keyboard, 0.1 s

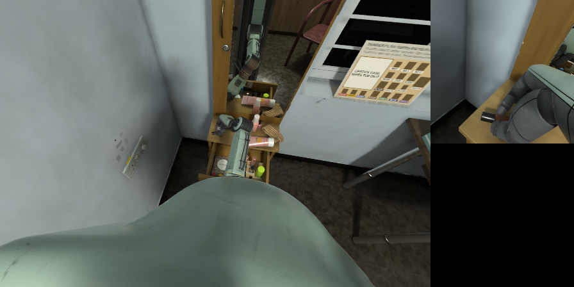R 15 827 575, -36 93 -2, -8 -1 100, 2, tips 20 41 148, 22 71 150, 8 54 76, -13 51 67. Base. Camera 1005, 0 86 51, 100 0 0

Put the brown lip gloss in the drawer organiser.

> a10 f1 s5 q6 x2
